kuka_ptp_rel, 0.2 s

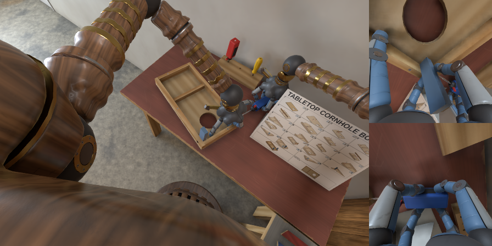R joints 29 72 -106 70 79 -67 126, 776 -157 42, 1 5 -100, 16 -99 -4, 50, tips 0 -34 176, 31 -5 175, -6 35 176, -38 5 178. L joints 18 90 -130 111 52 -48 -9, 579 -23 71, 24 -16 -96, 53 85 -1, 32, tips 0 26 179, 131 0 169, -1 -26 178, -131 0 168. Torso joints 451. Base. Camera 97 25 875, 40 18 -90, 41 -91 0

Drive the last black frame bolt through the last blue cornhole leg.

R: GRIP(34.4)
L: GRIP(36.9)
L: SET_thumb({thumb_x 0.0, thumb_y 2.4, thumb_z 0.3})
L: SET_middle({middle_x -0.1, middle_y -1.1, middle_z 0.0})
